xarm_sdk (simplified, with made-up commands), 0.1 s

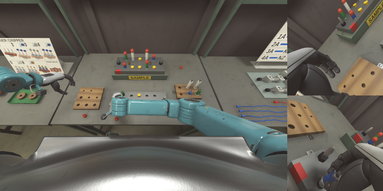R 348 145 87, 1 1 -100, 94 34 1, 14, tips 15 32 124, 23 60 125, 6 61 125. L 402 420 192, 0 0 -100, -97 23 0, 45, tips 15 -16 124, 24 -77 125, 7 -77 125. Base. Head 0 60. Camera 97 0 636, 50 0 -87, 0 -100 0
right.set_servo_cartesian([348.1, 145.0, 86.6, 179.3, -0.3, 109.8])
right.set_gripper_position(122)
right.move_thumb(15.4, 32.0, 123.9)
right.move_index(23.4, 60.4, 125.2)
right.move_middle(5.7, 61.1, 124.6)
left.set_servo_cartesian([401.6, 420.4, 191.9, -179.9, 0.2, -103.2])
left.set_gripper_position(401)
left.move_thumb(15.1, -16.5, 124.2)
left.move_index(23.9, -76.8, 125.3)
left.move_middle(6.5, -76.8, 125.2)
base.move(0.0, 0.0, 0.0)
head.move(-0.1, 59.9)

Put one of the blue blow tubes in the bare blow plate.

right.set_servo_cartesian([348.2, 145.1, 77.6, 179.0, -0.4, 109.9])
right.set_gripper_position(4)
right.move_thumb(17.1, 46.8, 119.5)
right.move_index(21.7, 51.0, 122.1)
right.move_middle(5.8, 53.6, 121.8)
left.set_servo_cartesian([401.6, 420.4, 192.0, -179.9, 0.2, -103.2])
left.set_gripper_position(398)
left.move_thumb(14.9, -16.6, 124.2)
left.move_index(23.9, -76.9, 125.2)
left.move_middle(6.1, -76.8, 125.2)
base.move(0.0, -0.1, 0.0)
